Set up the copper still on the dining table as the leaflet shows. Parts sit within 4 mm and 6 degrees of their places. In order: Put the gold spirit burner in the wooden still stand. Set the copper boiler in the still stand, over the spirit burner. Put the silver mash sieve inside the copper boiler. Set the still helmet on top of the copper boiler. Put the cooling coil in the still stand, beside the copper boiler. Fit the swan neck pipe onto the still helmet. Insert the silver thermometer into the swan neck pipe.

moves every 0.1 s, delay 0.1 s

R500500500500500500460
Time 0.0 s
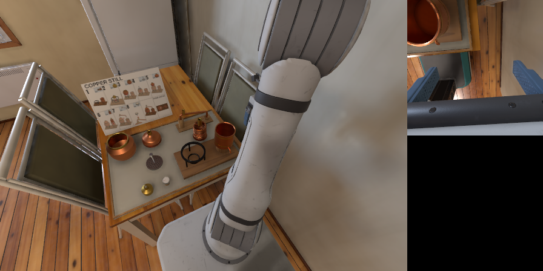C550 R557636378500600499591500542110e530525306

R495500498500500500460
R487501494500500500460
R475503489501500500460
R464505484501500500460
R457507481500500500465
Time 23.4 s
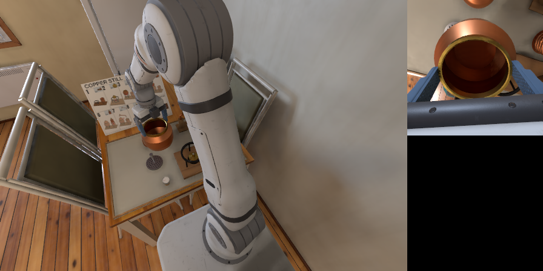C550 R448639371500600500567500574103e494528309

R557503491
R556506491
R551510492
R545511493
R533511496
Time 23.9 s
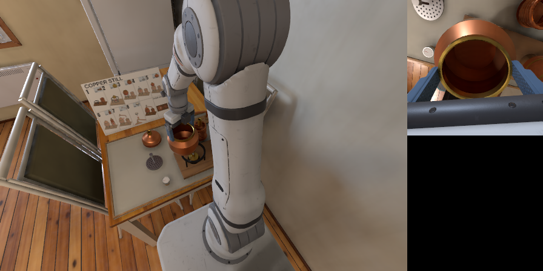C550 R479643366500600500567500574103e506523301

R521508498
R509504499
hold
hold
R500506500
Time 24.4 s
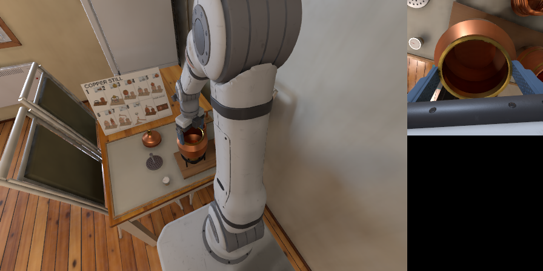C550 R487646365500600500567500574103e509523301

R500513500
R500515500
R500512500
R500509500
R500507500
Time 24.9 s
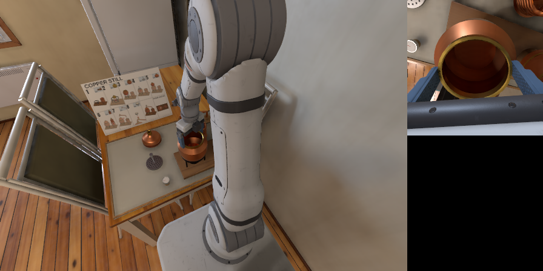C550 R487653365500600500567500574103e508525305

hold
R500500499
hold
hold
R500498500
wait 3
R500500500500500500510
hold
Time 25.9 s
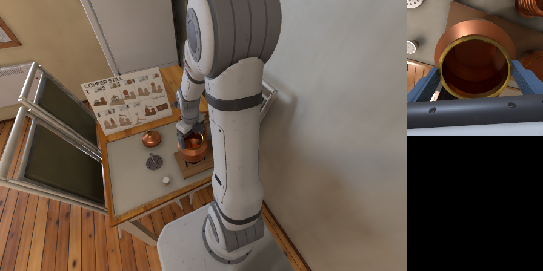C550 R486654365500600500567500574103e507525307

hold
hold
hold
hold
R500491499500500500460
R499481499500500500460
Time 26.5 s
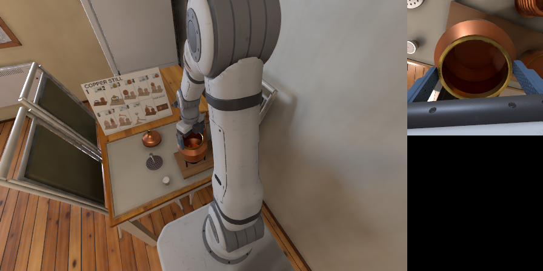C550 R486654365500600499567500574110e507525307

R494473499500500500460
R486471499500500500460
R469477498500500500460
R454486496500500500460
R446499496499500500465
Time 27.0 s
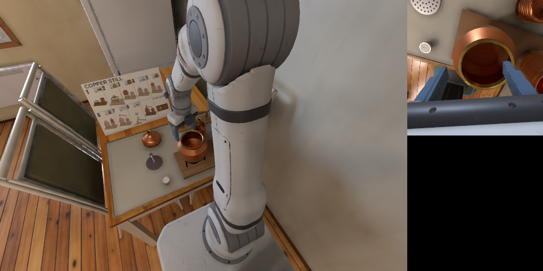C550 R477642365500600500567500574076e508523300

R446510496
R448520496
R450528496
R455535497
R461541498
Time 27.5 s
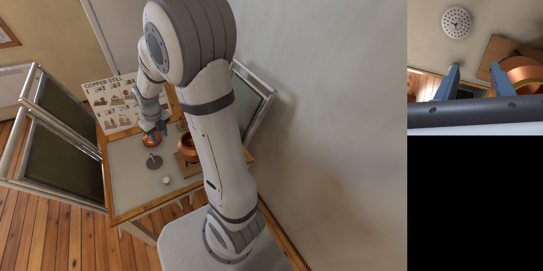C550 R450650362501600499567500574045e494528307

R467544498
R474544498
R482535499
R490524499
R496512499
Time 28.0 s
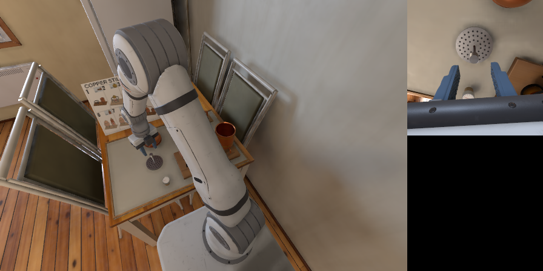C550 R436670361501600499567500574045e478539318

hold
hold
R500499500
hold
R500502501
R500504501
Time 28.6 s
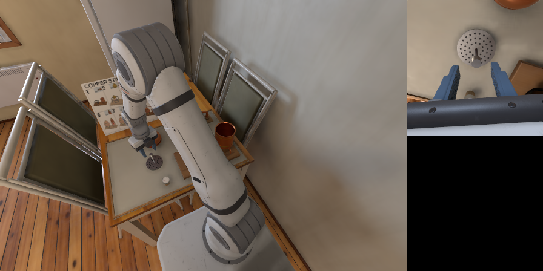C550 R436673361500600499567500574045e476540320

R501506501
R501506501
R501506501
R500506500
R500505500
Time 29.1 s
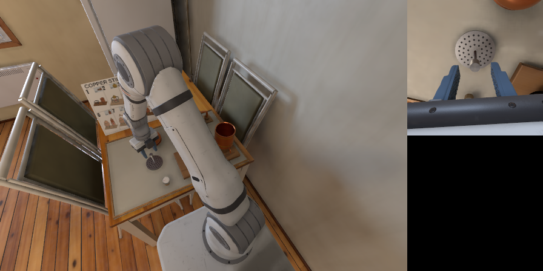C550 R436676362500600499567500574045e474542321

R500505500
R500505500
R500506500
R500506500
R500506500
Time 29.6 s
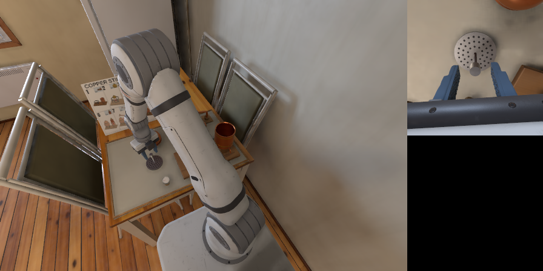C550 R436679362500600499567500574045e473543323

R500506500
R500505500
R500503500
hold
hold
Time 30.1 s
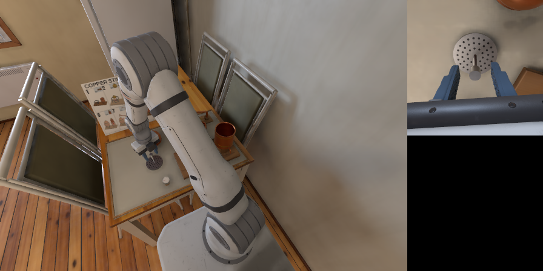C550 R436681362500600499567500574045e472545324

hold
R500500500501500500460
R500500500501500500460
R500499499500500500460
R501499499500500500465
R500500500
R500500500
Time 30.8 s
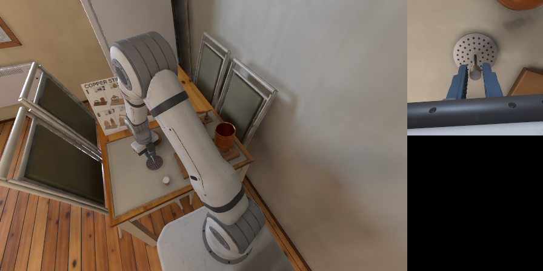C550 R436681362500600500567500574017e472545324

hold
hold
R500495500
R500487500
R501474500
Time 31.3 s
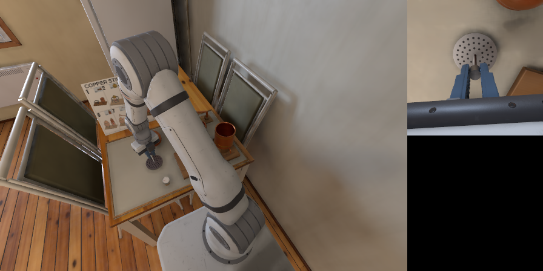C550 R436680362500600500567500574014e472545323

R503461500
R507451500
R511447500
R517446501
R522447501
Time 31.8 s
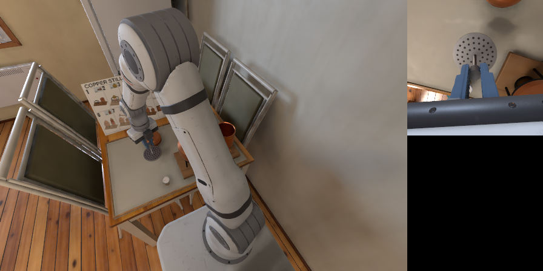C550 R438660362500600500567500574014e482534314

R527450501
R532454502
R538459503
R543463503
R547469503
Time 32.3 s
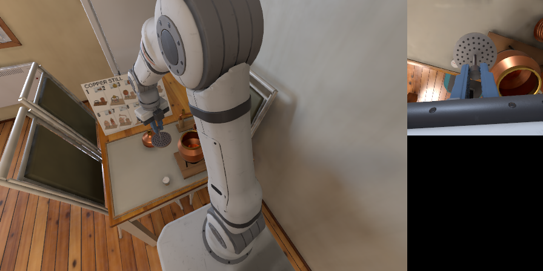C550 R456633363500600500567500574014e500524300

R551477503
R552489503
R549501504
R539509503
R526513503
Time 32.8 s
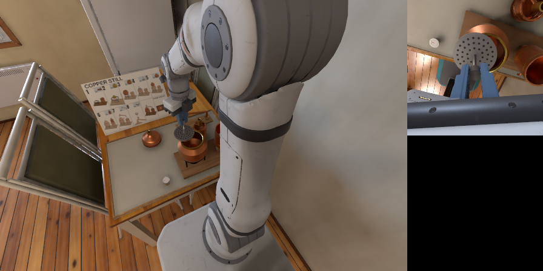C550 R481626364500600500567501574014e512521290

R514510502500500499500
R506505501
R501501500
hold
hold
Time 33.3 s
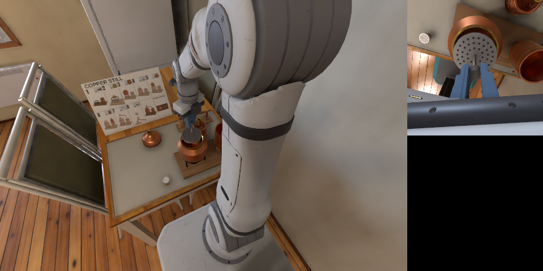C550 R486629365500600500567500574014e513521291

R500507500
R500514501
R500516501
R500514500
R500514500
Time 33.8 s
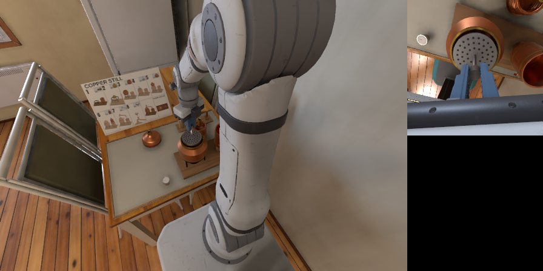C550 R486635365501600499567500574014e512521293

R500516500
R500523500
R500528500
R500531500
R500531500
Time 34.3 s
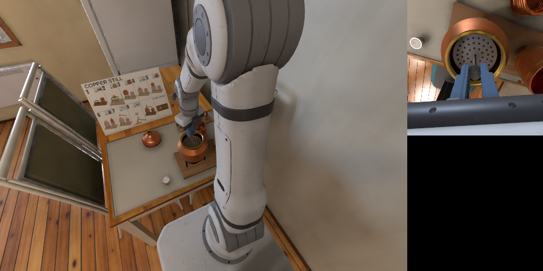C550 R486646365500600500567500574014e509523300

R500529500
R500525500
R500517500
R500510500
R500504500
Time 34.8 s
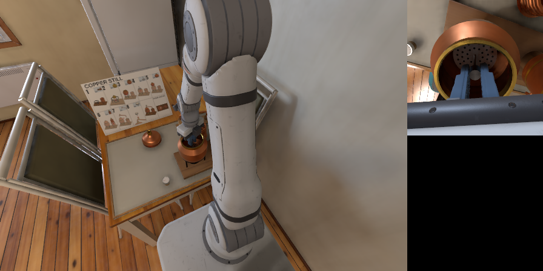C550 R486659365500600499567500574014e506526310

hold
hold
R500501500500500500529
hold
hold
hold
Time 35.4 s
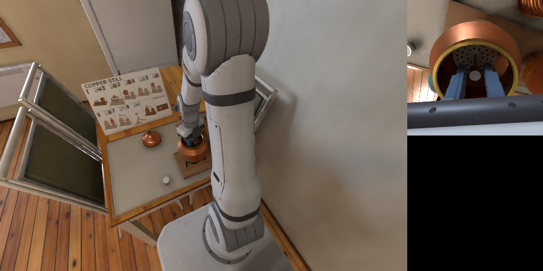C550 R486660365500600500567500574029e505527311

hold
hold
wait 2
R500491500
R500481500
R500470500
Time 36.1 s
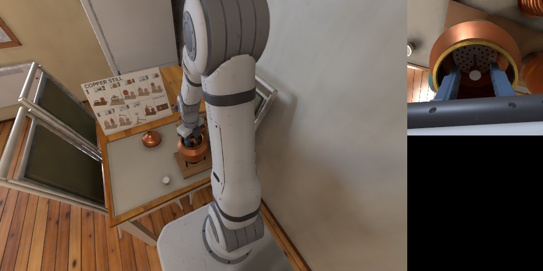C550 R486659365500600499567500574043e506527310

R499466500
R491470504
R481479509
R469492516499500500500
R460502521
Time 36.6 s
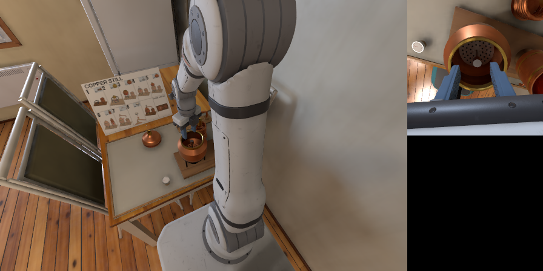C550 R483644367500600500567500574043e508523302

R455510524
R455515524
R456519523
R457521522
R457523522
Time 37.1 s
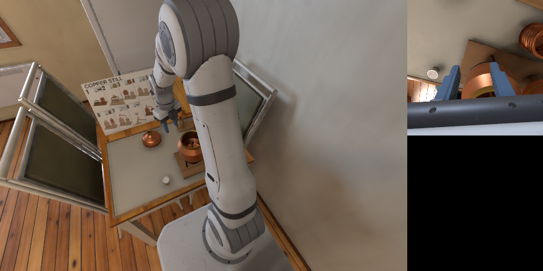C550 R461649379501600499567500574043e495531316

R458525522
R459526522
R461527521
R463527519
R466525517
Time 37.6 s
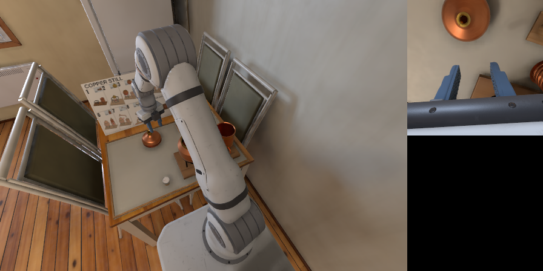C550 R439662390501600499567500574043e480545331

R474520513
R483513509
R492506504
R498502501
hold
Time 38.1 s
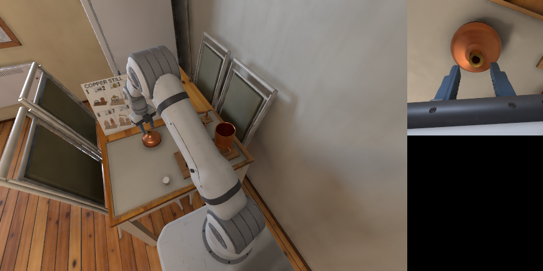C550 R427672396501600499567500574043e471556337

hold
hold
R500500500500500500508
R499501501
R499504502
R499505502
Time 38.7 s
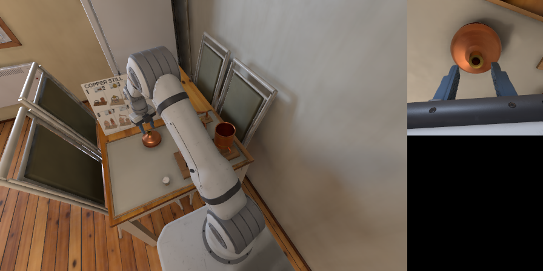C550 R427672397500600499567500574050e471556338

R499505502
R499505502
R500506501
R500506501
R500505500
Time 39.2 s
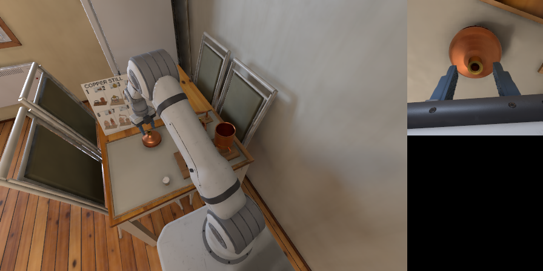C550 R426675398501600499567500574051e470559339

R500505500
R500506500
R500506500
R500506500
R500505500
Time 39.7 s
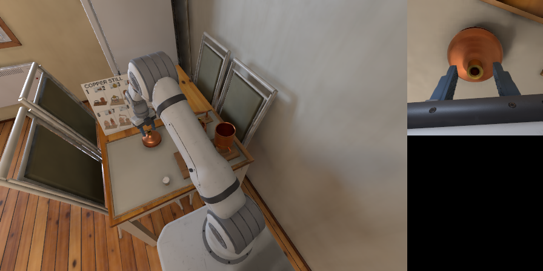C550 R426678398501600499567500574051e469560340

R500505500
R500505500
hold
hold
hold
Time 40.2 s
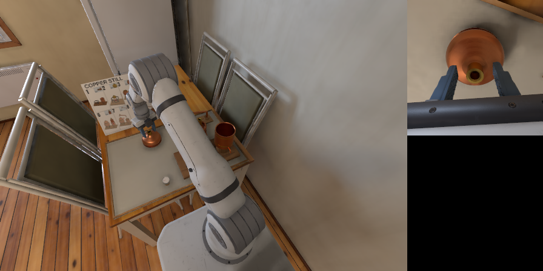C550 R426681398500600499567500574051e469562341

R500500500500500500460
R500500500500500500460
R500500500500500500460
R500500500500500500460
R500500500500500500464
hold
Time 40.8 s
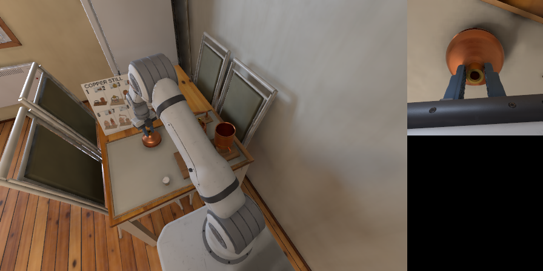C550 R426681398500600499567500574023e469562341

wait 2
R500498500
R500490500
R501479499
R505465497
R509455495
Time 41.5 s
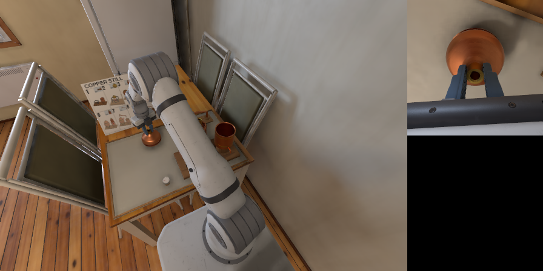C550 R426677398501600499567500574023e470560340

R515450491
R521450488
R527451486
R530453485
R532456482
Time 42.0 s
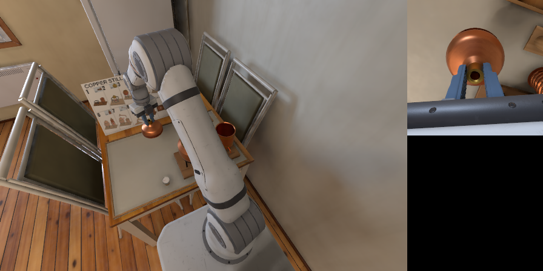C550 R435653393500600499567500574023e480544329

R535460481
R538463480
R540467478
R543472476
R546477476
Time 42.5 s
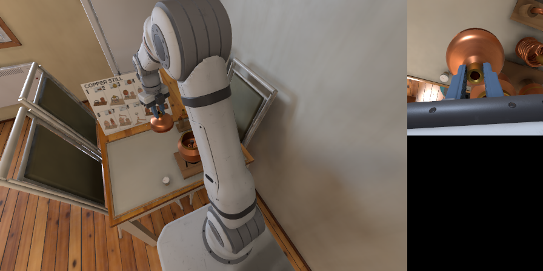C550 R454633383500600499567500574023e496529313

R548484475
R548491475
R545499476
R540505479
R530507484
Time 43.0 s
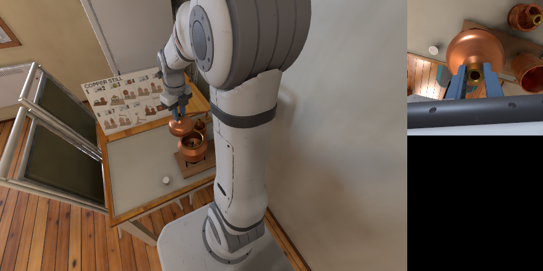C550 R477626370500600499567501574023e510522295

R519506490
R508503496
R502501499
hold
R500499500
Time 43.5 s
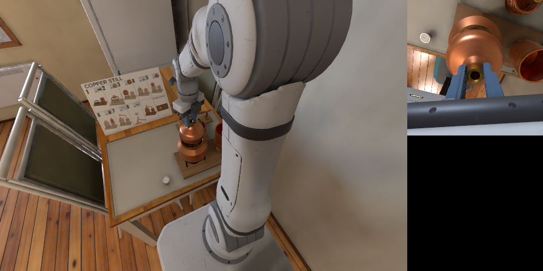C550 R486628365500600499567501574023e513521290

R500500500
R500506500
R500511500501500500500
R500513501
R500512500
R500510500
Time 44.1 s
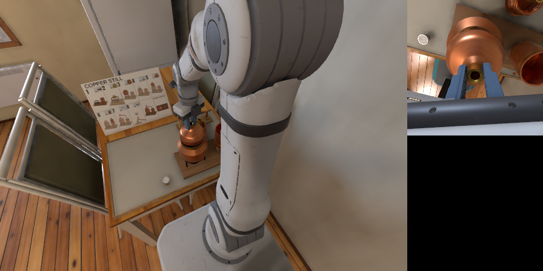C550 R486632365500600500567500574023e512521292

R500508500
R501507499
R501506499
R500503500
hold
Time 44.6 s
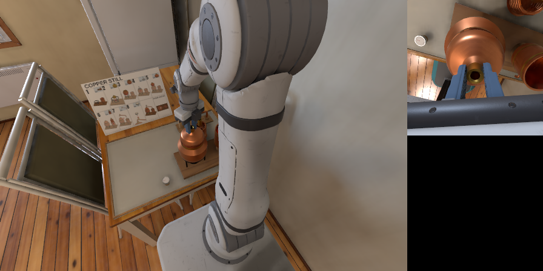C550 R487637365500600500567500574023e511522295

R500500500500500500500
hold
R500501500500500500523
hold
hold
hold
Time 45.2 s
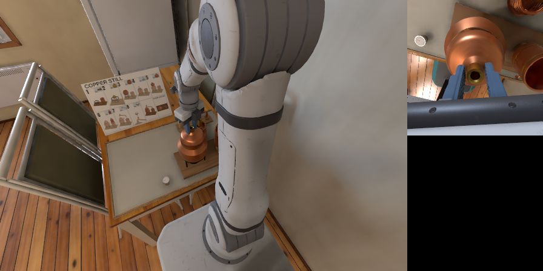C550 R487638365500600499567500574033e511522296

hold
hold
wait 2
R500490500500500500506
R500479500
R501470503
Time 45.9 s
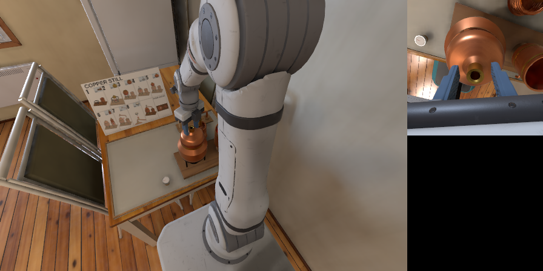C550 R487636365500600499567500574046e511522295

R501469508
R503479520
R505493532
R507509542
R508521547
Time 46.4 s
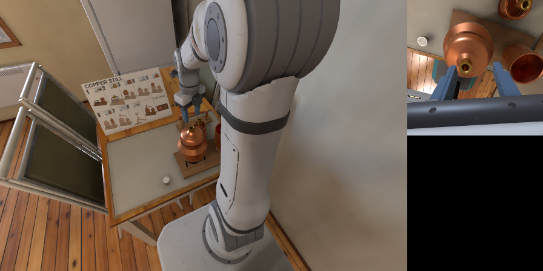C550 R488625373500600499567500574052e512521295

R508529547
R507533545
R506537543
R506540540
R506542535
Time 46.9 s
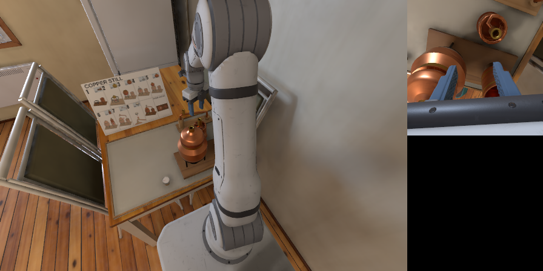C550 R492640396500600499567501574052e508530320

R505541528
R503533517
R501524509
R500512503
hold
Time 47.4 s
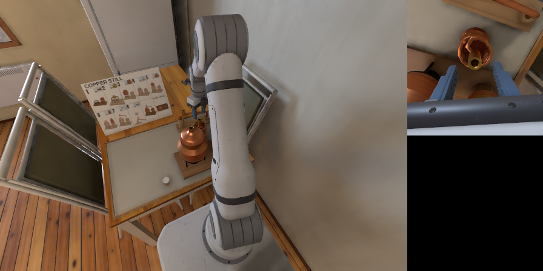C550 R494658409500600499567501574052e507541337

hold
hold
hold
R500500499
R500502499
R501504498
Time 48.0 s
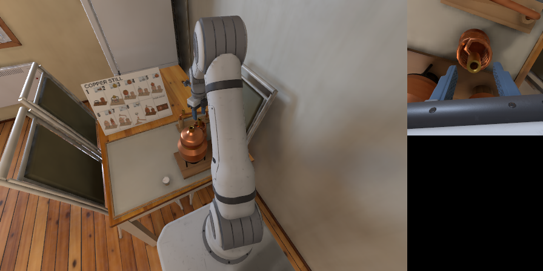C550 R494659409500600499567500574052e507542338

R501506498
R501505497
R500505498
R500505499
R500506500
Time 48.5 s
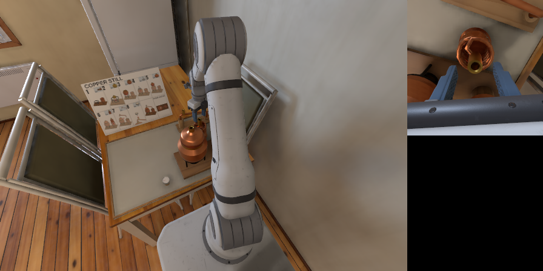C550 R494662408500600499567500574052e507542338

R500506500
R500506500
R500506500
R500506500
R500505500
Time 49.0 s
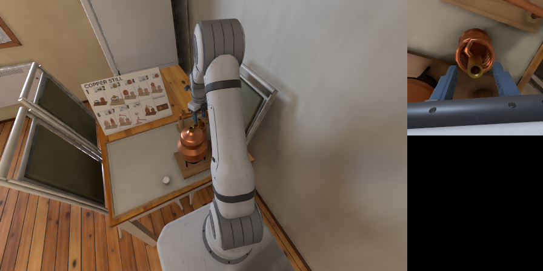C550 R494665408500600499567500574052e506544340

R500505500
R500505500
R500505500
R500503500
hold
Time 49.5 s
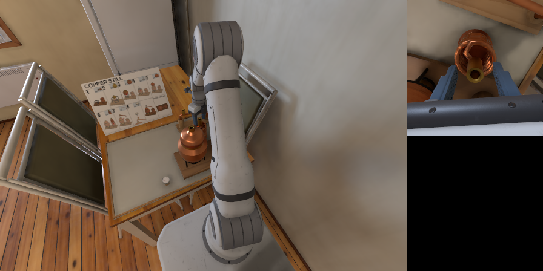C550 R494668408500600499567500574052e506545341

hold
R500500499500500500460
R500500499500500500460
R500500500500500500460
R500500500500500500460
R501500500500500500463
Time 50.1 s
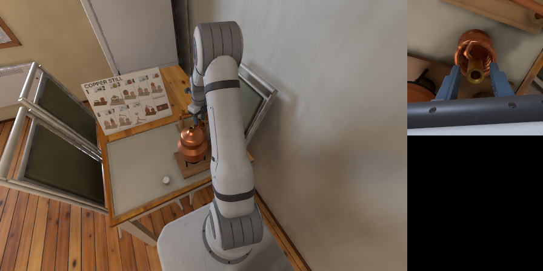C550 R494668408500600499567500574037e506545342

hold
hold
hold
R500498500
R500491500
R500481500500501500500
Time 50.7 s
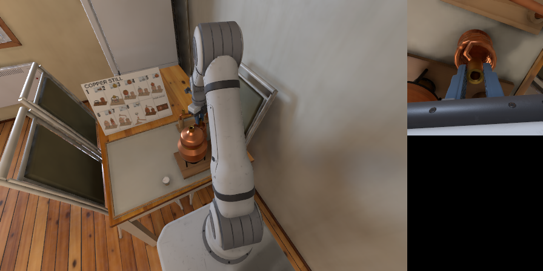C550 R494668408500600499567500574023e506545341

R500466499500506500500
R501453499500514500500
R503444498501527500500
R505440495501538500500
R509439492500544500500
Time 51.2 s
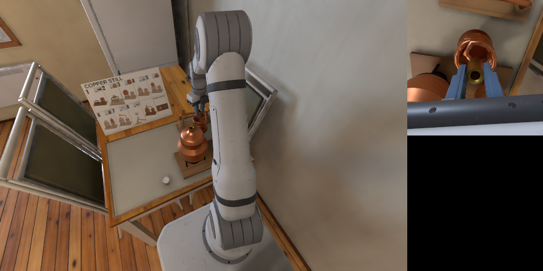C550 R495650407500600499581500558023e508538332

R513442489500545500500
R521449484500544500500
R528457478500543500500
R537471471500543500500
R542485467500542500500
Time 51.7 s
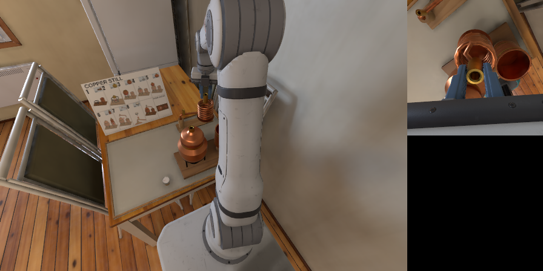C550 R503622400500600500599500483023e513527315

R542497467500535500500
R537503471500526500500
R528505478500515500500
R518504486499506500500
R509502493
